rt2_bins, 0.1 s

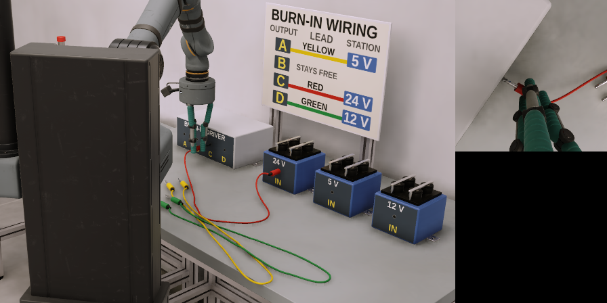R 625 -63 56, 0 -1 -100, -77 -63 1, 18. Base. Camera -1165 -373 714, 93 12 -35, 13 -99 3

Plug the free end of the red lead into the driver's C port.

0 130 126 128 128 128 128 255 128 128 128
